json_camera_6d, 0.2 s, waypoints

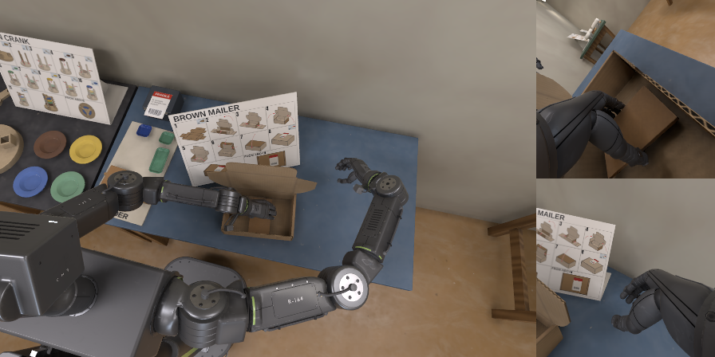R 230 -15 981, -51 25 82, 0 -96 29, 28, tips 13 19 104, 18 60 105, 4 60 105, -10 60 103, -23 62 92. L -29 133 1103, 0 23 97, -100 -10 2, 76, tips 14 3 105, 18 -86 105, 3 -85 106, -11 -84 102, -23 -82 89. Base. Camera 1098, 1 -36 -93
{"right": {"position": [0.230, -0.015, 0.981], "rotation": [-0.860, -0.153, -0.487, 0.003, -0.956, 0.294], "gripper": 0.028, "thumb": [0.013, 0.019, 0.104], "index": [0.018, 0.060, 0.105], "middle": [0.004, 0.060, 0.105], "ring": [-0.010, 0.060, 0.103], "little": [-0.023, 0.062, 0.092]}, "left": {"position": [-0.029, 0.133, 1.103], "rotation": [-0.099, 0.969, -0.227, -0.995, -0.096, 0.023], "gripper": 0.076, "thumb": [0.014, 0.003, 0.105], "index": [0.018, -0.086, 0.105], "middle": [0.003, -0.085, 0.106], "ring": [-0.011, -0.084, 0.102], "little": [-0.023, -0.082, 0.089]}, "base": [0.000, 0.000, 0.000]}

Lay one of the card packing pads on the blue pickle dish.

{"right": {"position": [0.230, -0.015, 0.981], "rotation": [-0.862, -0.143, -0.486, -0.006, -0.956, 0.292], "gripper": 0.028, "thumb": [0.013, 0.020, 0.105], "index": [0.018, 0.060, 0.105], "middle": [0.003, 0.060, 0.105], "ring": [-0.010, 0.060, 0.103], "little": [-0.023, 0.062, 0.092]}, "left": {"position": [-0.029, 0.132, 1.103], "rotation": [-0.099, 0.969, -0.227, -0.995, -0.096, 0.022], "gripper": 0.081, "thumb": [0.013, 0.010, 0.104], "index": [0.018, -0.090, 0.104], "middle": [0.003, -0.089, 0.106], "ring": [-0.011, -0.090, 0.102], "little": [-0.023, -0.087, 0.086]}, "base": [0.000, 0.001, 0.000]}
